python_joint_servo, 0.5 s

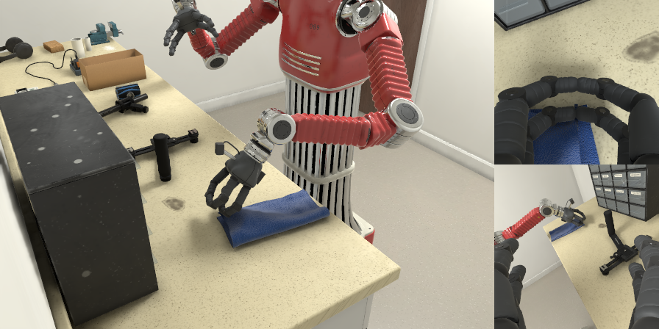R joints 36 32 -11 127 85 -70 95, 468 -77 269, 34 91 -25, 85 -41 -33, 126, tips 18 -74 147, 18 74 147, -18 74 147, -18 -74 147. L joints 39 51 -28 89 -134 59 -90, 676 434 37, 71 -2 -70, -24 -95 -21, 0, tips 18 5 132, 18 -5 132, -18 -7 131, -18 7 131. Torso joints 457. Camera 1020 1176 666, -43 -73 -53, -85 52 -3
right.servo_j([0.620, 0.558, -0.183, 2.221, 1.482, -1.221, 1.664])
right.gripper.move(0.126)
right.move_thumb(0.018, -0.074, 0.147)
right.move_index(0.018, 0.074, 0.147)
right.move_middle(-0.018, 0.074, 0.147)
right.move_ring(-0.018, -0.074, 0.147)
left.servo_j([0.679, 0.892, -0.489, 1.558, -2.338, 1.032, -1.570])
left.gripper.move(0.000)
left.move_thumb(0.018, 0.005, 0.132)
left.move_index(0.018, -0.005, 0.132)
left.move_middle(-0.018, -0.007, 0.131)
left.move_ring(-0.018, 0.007, 0.131)
torso.move(0.457)

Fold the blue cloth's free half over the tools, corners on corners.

right.servo_j([0.621, 0.558, -0.183, 2.221, 1.482, -1.221, 1.665])
left.servo_j([0.666, 0.862, -0.490, 1.571, -2.437, 1.057, -1.467])
left.move_thumb(0.018, -0.009, 0.120)
left.move_index(0.018, 0.018, 0.114)
left.move_middle(-0.018, 0.015, 0.115)
left.move_ring(-0.018, -0.015, 0.115)
